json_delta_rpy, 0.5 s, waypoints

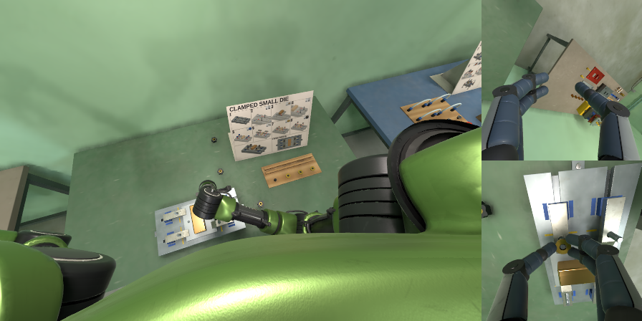R 284 58 101, -5 0 -100, -100 -4 5, 14, tips 0 -16 145, 12 14 146, -12 16 146. L 207 779 483, -11 37 -92, -54 76 37, 40, tips 0 29 146, 12 -28 147, -12 -28 147. Base. Camera 92 -12 856, 42 -11 -90, -25 -97 0

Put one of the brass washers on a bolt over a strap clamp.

{"right": {"position": {"x": 0.0, "y": 0.0, "z": -16.0}, "rotation": {"roll": -0.1, "pitch": -0.2, "yaw": 0.3}, "grip": 0.00, "thumb": {"thumb_x": 0.0, "thumb_y": 8.8, "thumb_z": -3.0}, "index": {"index_x": 0.0, "index_y": -7.7, "index_z": -2.8}, "middle": {"middle_x": 0.0, "middle_y": -6.6, "middle_z": -1.6}}, "left": {"position": {"x": 0.4, "y": 0.5, "z": 0.5}, "rotation": {"roll": 0.0, "pitch": -0.1, "yaw": -0.5}, "grip": 0.31, "index": {"index_x": 0.0, "index_y": -0.1, "index_z": -0.1}, "middle": {"middle_x": 0.0, "middle_y": -0.1, "middle_z": -0.1}}}
